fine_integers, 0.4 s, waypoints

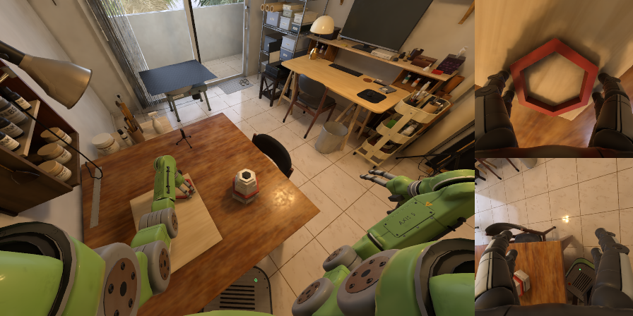R 399 -519 327, 44 -15 -88, -81 -48 -33, 126, tips 18 -74 147, 18 74 147, -18 74 147, -18 -74 147. L 546 349 22, 5 -2 -100, 45 89 1, 126, tips 19 77 145, 18 -78 144, -18 -77 145, -18 77 145. Base. Camera 109 2 861, 63 2 -78, 4 -100 0
39884,-51867,32692,-25161,15410,-7170,12610,1842,-7385,14667,1842,7368,14672,-1842,7367,14672,-1842,-7366,14673,54580,34874,2231,7184,30056,-97,12610,1871,7707,14452,1842,-7791,14422,-1842,-7686,14497,-1842,7660,14511,0,0,0

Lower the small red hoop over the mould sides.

39877,-51851,32703,-25164,15410,-7173,12610,1842,-7381,14669,1842,7362,14674,-1842,7362,14675,-1842,-7362,14675,54594,34883,2254,7183,30056,-98,10751,1870,7166,14524,1842,-6629,14667,-1842,-6725,14649,-1842,6798,14654,16,11,-4
